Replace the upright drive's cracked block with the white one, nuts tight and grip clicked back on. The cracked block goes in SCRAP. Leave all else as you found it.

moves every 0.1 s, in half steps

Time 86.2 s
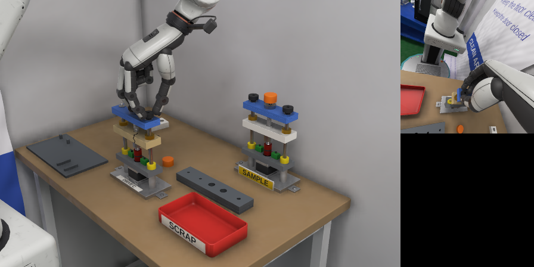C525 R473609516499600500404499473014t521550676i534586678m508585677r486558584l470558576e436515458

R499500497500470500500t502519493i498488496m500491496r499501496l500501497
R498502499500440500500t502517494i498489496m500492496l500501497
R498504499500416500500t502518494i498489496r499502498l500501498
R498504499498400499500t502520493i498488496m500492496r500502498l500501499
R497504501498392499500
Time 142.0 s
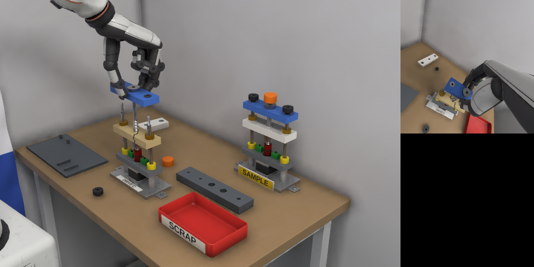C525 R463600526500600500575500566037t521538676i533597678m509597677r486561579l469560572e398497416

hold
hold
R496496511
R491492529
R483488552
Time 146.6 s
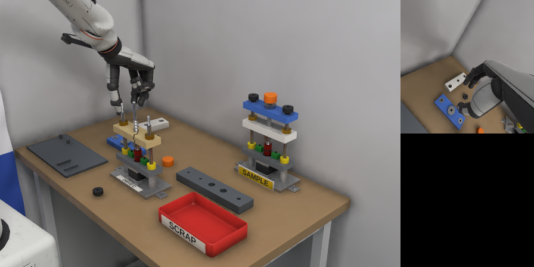C525 R451631585501600500551500586058t521527677i534606678m509606678r486557594l470555585e413513469

R511452525500474500500
R511454525502472501500
R510456528502470501500
R513464530502468501500
R513470530499466502500
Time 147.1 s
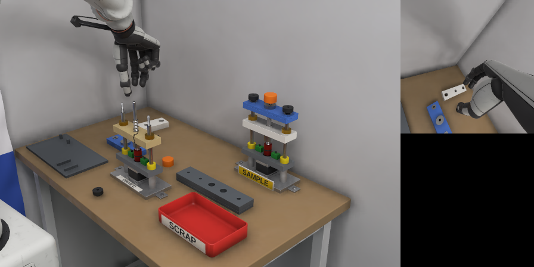C525 R454620593501600500525500597058t521527677i534606678m509606678r486557594l470555585e417515470

R513480530499462502500
R512494532502458501500
R512518532503452502500
R512542532503448502500
R511572529501446503500
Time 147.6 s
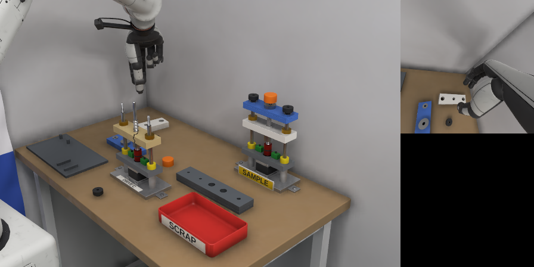C525 R457624603501600500482500598058t521527677i534606678m509606678r486557594l470555585e426526479

R510594524501446503500
R508598518501450503500
R507588513502458501500
R505564507502470501500
R503540504501482503500
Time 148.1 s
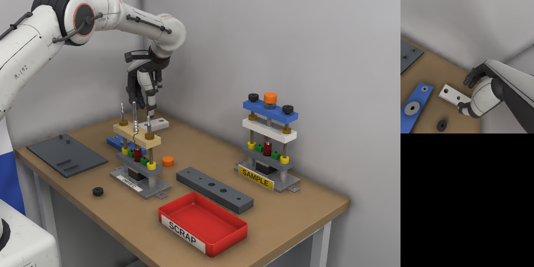C525 R459645608500600500446500584058t521527677i534606678m509606678r486557594l470555585e436552493

R502516501
R499506497500498500500
hold
hold
R503514495
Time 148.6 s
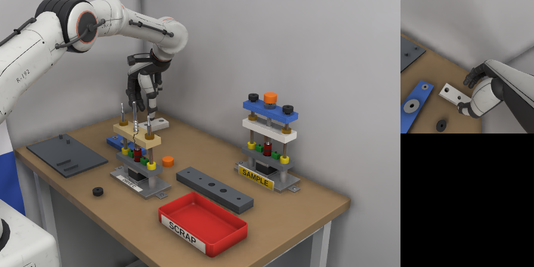C525 R459647608500600500444500583058t521527677i534606678m509606678r486557594l470555585e437556494

R504530493500502500500
R503542495
R502540497
R502534497
R500520496
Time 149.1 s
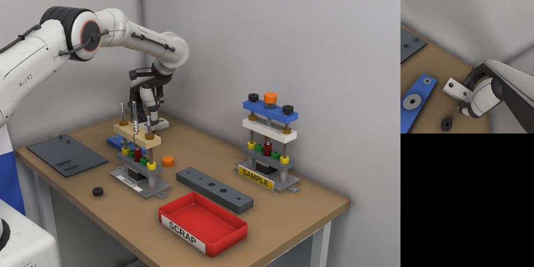C525 R459658607500600499445500583058t521527677i534606678m509606678r486557594l470555585e438560495

R499506497
hold
hold
Rt500503500i500497500m500498500
Rt500509500i500492500m500492500
Rt500513500i500488500m500488500
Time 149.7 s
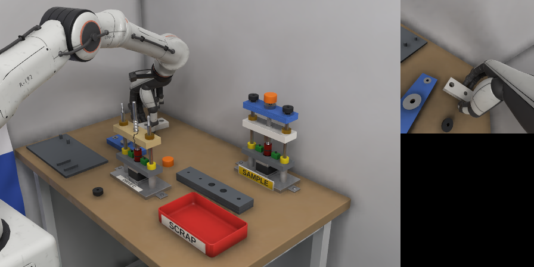C525 R459658607500600500445500583048t521532677i534601678m509602678r486557594l470555585e438561495

Ri500490500m500489500
Rt501512497i499495499m500496499r500500498l500500499
Rt503531490i498487496m499489495r500500496l500500497
Rt505548481i497478493m499481491l501500496
R499486497t505548480i497475492m499478490r500500496l501501496
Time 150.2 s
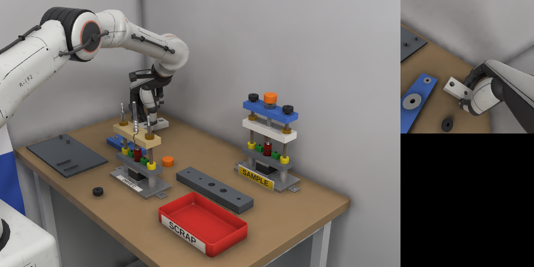C525 R459658607500600500445500583037t521539676i533597678m509598677r486557590l470555581e438561495

R499474497t506550479i497472491m499474490r500500496l501501496
R501464498i497471491r500500496l501501496
R501466498r499501496
R499478497t505546482i497474492m499477491r499501496l500501497
R499492497t504541485i497478493m499480492r499501496l500501497
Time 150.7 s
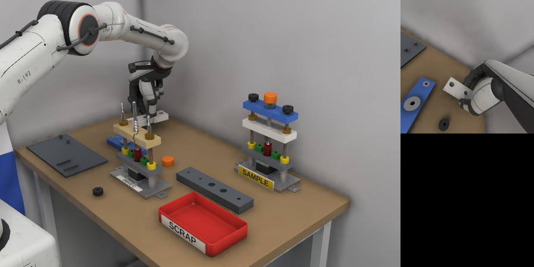C525 R459652607500600500445500583037t521539676i534597678m509597678r486558585l470557577e437557494

Rt504535488i497481495m499483494r500501496l500501497
Rt503531490i497483496m500485495r500501497l500501497
R500496496t503528492i498484496m500486495r500502498
R506494490502504501500t502526492m500487495r500502498l500501498
R511492483502510501500l500501499
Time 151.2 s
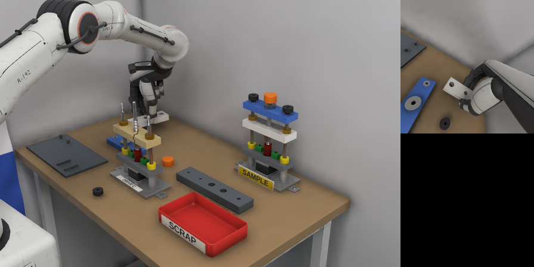C525 R460652606500600500447500585038t521538676i534597678m509597678r486560580l469559572e438556494

R521488475500518500500t503529492m499486495r499502499
R528486465500524500500t504536488i497480494m499482493
R538482452500532500500t504542485i497477493m499480492
R545478443500538500500
R554476436500544500500m499480492
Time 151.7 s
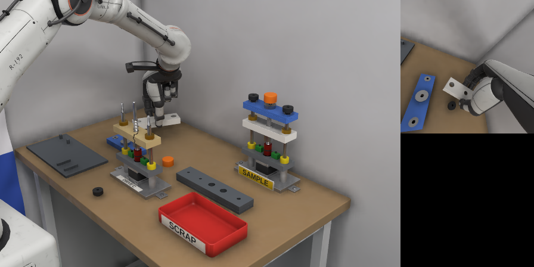C525 R470648595499600501473499596037t521538676i534596678m509597677r485561580l469559572e438540485

R559476430498548499500
R567474421499554497500
R570474415499558497500
R572488412498560499500t505540486i497479494m499481493
R569508417498558499500
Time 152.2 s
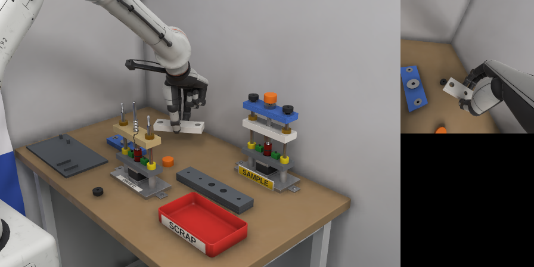C525 R488644574499600501526499597037t521538676i533596678m509597677r485561580l469559572e436523471

R555520434497546498500t505538487m499482493
R540524453497534498500
R522534473497520496500
R508546486497508496500
R501544494
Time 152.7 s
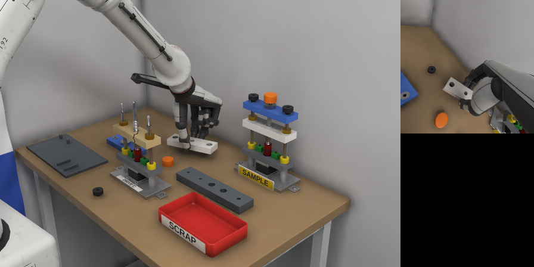C525 R496654565500600500548500588037t521538677i533596678m509597677r485561580l469559572e437523469

R501534498
R501522498
R499514497
R499506497
hold
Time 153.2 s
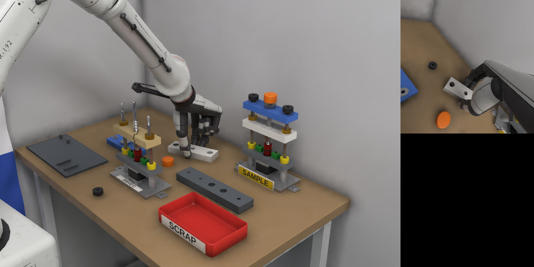C525 R496658565501600500547500588037t521538677i533596678m509597677r485561580l469559572e439526472

hold
R498500499t503530491i499484496m500486495
R498498499t501510498i500495499m500495499
Rt500499500i500501500m500501500
Rt500499500
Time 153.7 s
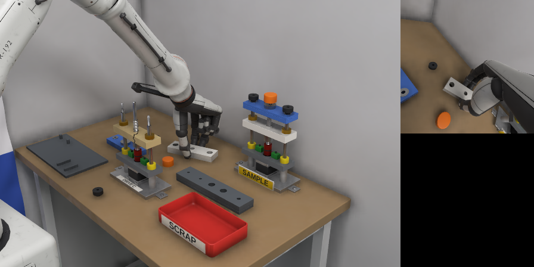C525 R496658565501600500547500588041t521535677i534597678m509598678r485561580l469559572e439526472

Rt500499500i499502500m500502500
Rt500499500i500502500m500502500
Rt500494500i500506500m500506500r500499502l500499502
Rt500490500i500508500m500509500r500500505
Rt500492500i500506500m500506500r500499506l501497507
Rt500497500i500504500m500502500r501495507l501499504
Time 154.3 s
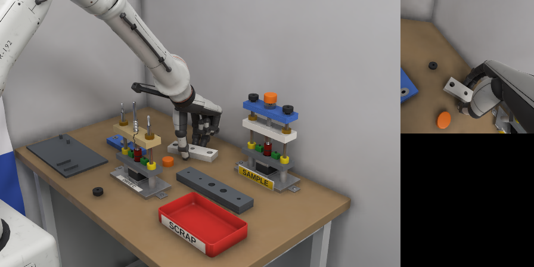C525 R496658565501600500547500588058t521527677i533606678m509607678r486560584l469558575e439526472

R499494497i501501500r500496506l501498508
R499478497r500498506l501499506
R497456494502502501500i500499500r500501505
R490426485502504501500r500500503
R481404476500506500500r500500502l501500501
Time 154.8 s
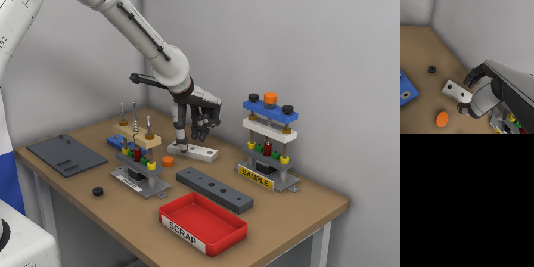C525 R495650564500600501549499587058t521527677i534606678m509606678r486557593l470556584e436520467

R470394463498512499500
R462396454497514501500
R457396449499516502500
R458396447497516501500
R455398445497516501500
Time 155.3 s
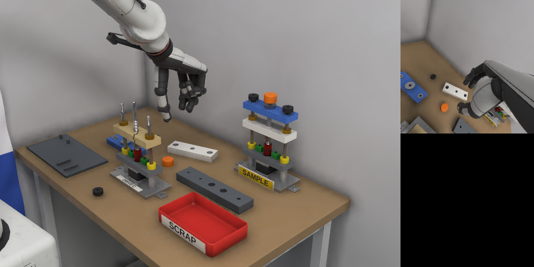C525 R485622552501600501560498580058t521527677i533606678m509606678r486557594l470556584e420504449

R451402443497516501500
R446412436496514503500
R440418430496514503500
R438430427496516503500
R442448431497514501500
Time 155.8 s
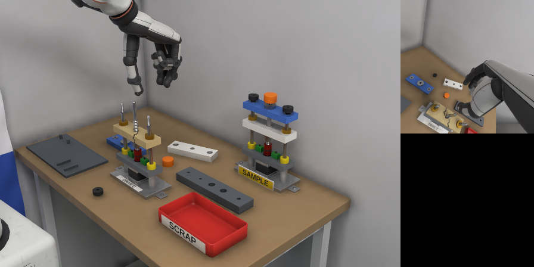C525 R471599536501600502571498571058t521527677i533606678m509606678r486557594l470556584e403497425

R454474443496510503500
R468502459496506503500
R480526478496504503500
R490532490
R497522496
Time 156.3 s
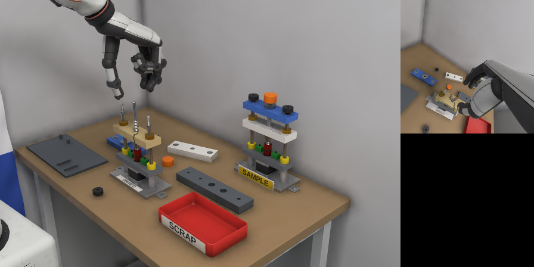C525 R463600526501600501575499566058t521527677i533606678m509606678r486557594l470556584e397497415

hold
hold
R498516499497500498500
R497536501494500494500
R497556501492500493500
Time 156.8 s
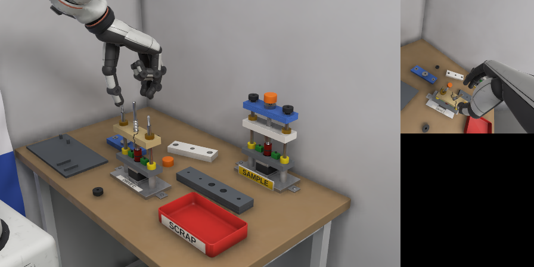C525 R463605526502600498575500566058t521527677i533606678m509606678r486557594l470556584e399497418

R497562501494500494500
R498566499494500494500
R498562499494500494500
R498552499494500494500
R498542499495500493500
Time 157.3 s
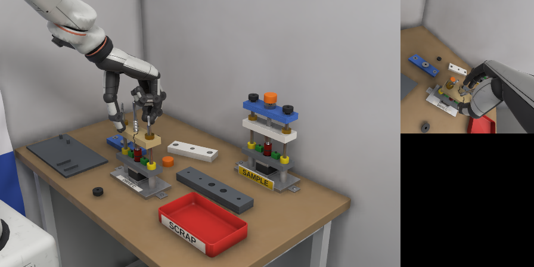C525 R462621526507599491575501566058t521527677i533606678m509606678r486557594l470556584e404497429

R500528500
R499518497
R499506497500500500500
hold
hold
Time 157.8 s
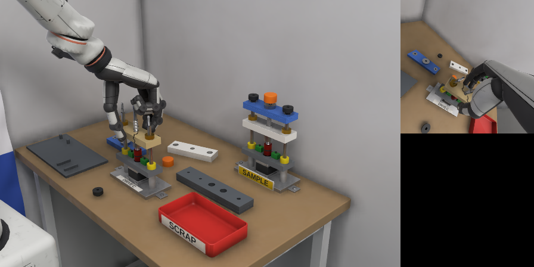C525 R462626526509599490575500566058t521527677i533606678m509606678r486557594l470556584e405498432

Rt500503500i500497500m500497500
R501500498t500509500i500491500m500492500
Rt500513500i500487500m500488500
Rt501505499i500497499m500498499
Rt502519495i499491497m500492497r500501497l500500498
Rt504537487i498483494m499484493r500500496l500500496
